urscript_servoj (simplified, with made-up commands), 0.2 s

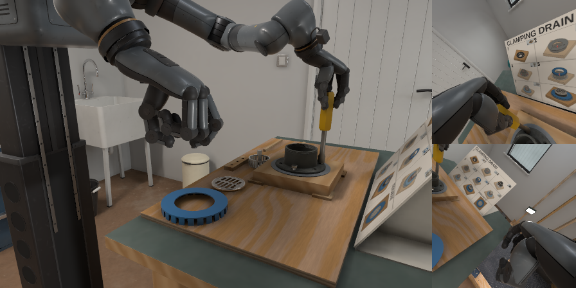R joints 80 86 -98 123 -131 41 -112, 482 -204 204, 0 0 -100, 99 16 0, 9, tips 17 29 107, 25 64 109, 6 44 75, -13 40 67. L joints 44 50 -55 99 25 -94 100, 634 254 216, 3 3 -100, -66 -75 -5, 16, tips 17 -30 124, 24 -57 123, 6 -67 125, -14 -43 57. Torso joints 858. Base. Camera 690 -535 319, -41 87 -27, 91 42 0
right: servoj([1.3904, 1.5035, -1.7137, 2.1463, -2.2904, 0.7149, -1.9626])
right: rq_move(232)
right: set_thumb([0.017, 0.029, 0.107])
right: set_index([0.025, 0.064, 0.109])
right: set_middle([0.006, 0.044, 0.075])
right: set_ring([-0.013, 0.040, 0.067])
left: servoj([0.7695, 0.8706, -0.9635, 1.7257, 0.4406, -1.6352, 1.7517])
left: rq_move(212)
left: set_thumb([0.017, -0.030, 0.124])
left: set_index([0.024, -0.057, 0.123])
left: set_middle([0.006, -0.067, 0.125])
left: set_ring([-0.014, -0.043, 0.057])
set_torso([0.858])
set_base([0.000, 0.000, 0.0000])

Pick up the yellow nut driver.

right: servoj([1.3908, 1.5030, -1.7126, 2.1493, -2.2926, 0.7183, -1.9595])
right: rq_move(231)
right: set_index([0.026, 0.064, 0.109])
left: servoj([0.7136, 0.9890, -0.9582, 1.8250, 0.4503, -1.4053, 1.5367])
left: rq_move(253)
left: set_thumb([0.018, -0.049, 0.117])
left: set_index([0.024, -0.055, 0.122])
left: set_middle([0.006, -0.051, 0.118])
left: set_ring([-0.014, -0.043, 0.056])
